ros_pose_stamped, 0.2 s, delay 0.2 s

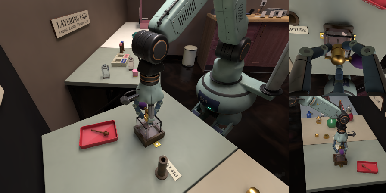R 501 66 102, -1 0 -100, -44 -90 0, 30, tips 0 -23 147, 23 7 146, -16 15 146. Base. Camera 717 380 473, -43 -68 -59, -85 53 0
pose: {position: {x: 0.5012, y: 0.0656, z: 0.1016}, orientation: {x: -0.974, y: 0.226, z: 0.004, w: 0.001}}
gripper: {position: 0.0297}
thumb: {thumb_x: 0.0000, thumb_y: -0.0228, thumb_z: 0.1466}
index: {index_x: 0.0229, index_y: 0.0069, index_z: 0.1465}
middle: {middle_x: -0.0160, middle_y: 0.0148, middle_z: 0.1462}
base: {forward: 0.0000, left: 0.0000, turn_left: 0.000}

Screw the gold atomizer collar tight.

pose: {position: {x: 0.5011, y: 0.0651, z: 0.1172}, orientation: {x: -0.983, y: 0.182, z: 0.004, w: 0.001}}
gripper: {position: 0.0900}
thumb: {thumb_x: 0.0000, thumb_y: -0.0546, thumb_z: 0.1467}
index: {index_x: 0.0476, index_y: 0.0267, index_z: 0.1465}
middle: {middle_x: -0.0466, middle_y: 0.0277, middle_z: 0.1463}
base: {forward: 0.0000, left: -0.0002, turn_left: 0.000}
